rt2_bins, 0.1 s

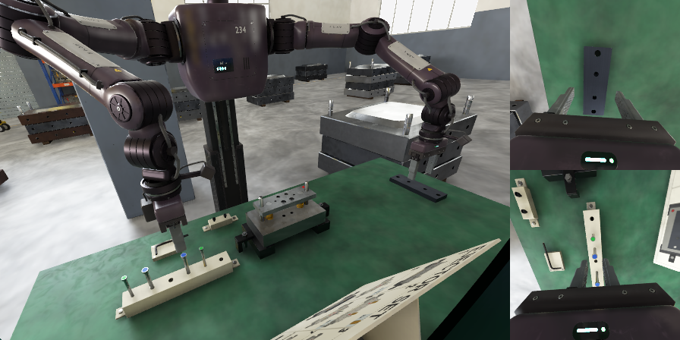R 483 -296 136, 0 0 -100, 100 0 0, 27. L 496 515 66, 0 0 -100, -5 -100 0, 78. Base. Camera 901 -290 481, -82 36 -45, 44 90 -7

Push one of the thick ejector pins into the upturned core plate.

0 128 128 122 128 128 128 193 128 128 128 128 128 128 75 128 128 128
